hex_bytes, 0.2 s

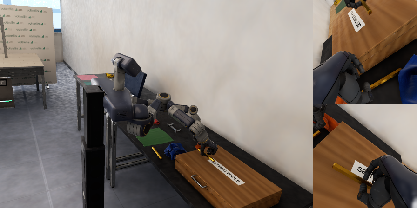R 367 797 1297, 0 100 0, 91 0 41, 2, tips 19 34 107, 20 57 108, 6 45 63, -10 43 56, -22 41 51. L 357 855 1547, -1 100 0, -49 0 87, 13, tips 17 -27 107, 17 -67 108, 6 -43 75, -10 -40 66, -22 -39 60. Base. Camera 1799, 3 35 94, 100 -8 0

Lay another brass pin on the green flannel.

800800800800800800FF28008008008008008008008008008008008008008008007F97D2901800800800DC0800800800800800800800800800800800800800800800800800800
